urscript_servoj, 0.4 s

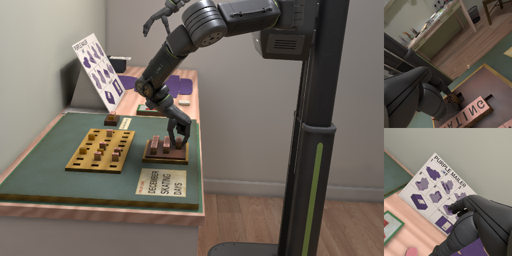R joints -15 133 -7 122 78 -22 59, 476 -352 1100, 0 0 -100, 100 0 0, 81, tips 13 -10 103, 18 89 104, 3 90 105, -11 90 102, -24 88 86. L joints 87 42 -130 94 115 -73 -139, 363 247 853, 1 0 -100, 100 1 1, 6, tips 13 -25 104, 13 -51 105, 5 -37 53, -8 -35 48, -18 -35 43. Torso joints 799. Base. Camera 359 1654 1343, -2 -95 -30, -100 0 6
servoj([-0.2593, 2.3174, -0.1152, 2.1210, 1.3566, -0.3768, 1.0383]) # right
rq_move(0) # right
set_thumb([0.013, -0.010, 0.103]) # right
set_index([0.018, 0.089, 0.104]) # right
set_middle([0.003, 0.090, 0.105]) # right
set_ring([-0.011, 0.090, 0.102]) # right
set_little([-0.024, 0.088, 0.086]) # right
servoj([1.5205, 0.7320, -2.2720, 1.6486, 1.9991, -1.2756, -2.4334]) # left
rq_move(235) # left
set_thumb([0.013, -0.025, 0.104]) # left
set_index([0.013, -0.051, 0.105]) # left
set_middle([0.005, -0.037, 0.053]) # left
set_ring([-0.008, -0.035, 0.048]) # left
set_little([-0.018, -0.035, 0.043]) # left
set_torso([0.799])
set_base([0.000, 0.000, 0.0000])

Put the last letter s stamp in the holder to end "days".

servoj([1.5168, 0.7296, -2.2708, 1.6461, 1.9958, -1.2711, -2.4332]) # left
rq_move(225) # left
set_thumb([0.013, -0.023, 0.105]) # left
set_index([0.013, -0.054, 0.106]) # left
set_little([-0.017, -0.034, 0.044]) # left
set_base([0.000, 0.000, -0.0002])
